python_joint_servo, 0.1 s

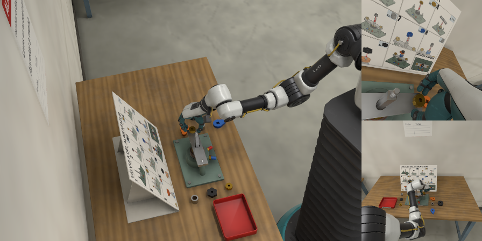R joints 14 22 91 -4 -78 46, 493 -437 112, 1 1 -100, 70 -72 0, 36, tips 15 21 124, 23 72 125, 7 72 125, -10 40 66, -22 40 59. Torso joints 447. Base. Camera 1062 681 1562, -28 -61 -74, -88 48 -5
arm.servo_j([0.246, 0.387, 1.593, -0.067, -1.367, 0.795])
arm.gripper.move(0.036)
arm.move_thumb(0.015, 0.021, 0.124)
arm.move_index(0.023, 0.072, 0.125)
arm.move_middle(0.007, 0.072, 0.125)
arm.move_ring(-0.010, 0.040, 0.066)
arm.move_little(-0.022, 0.040, 0.059)
torso.move(0.447)
base.move(0.000, 0.000, 0.000)

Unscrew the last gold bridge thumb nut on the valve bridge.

arm.servo_j([0.392, 0.260, 1.395, -0.366, -1.570, 1.199])
arm.gripper.move(0.037)
arm.move_little(-0.022, 0.039, 0.060)
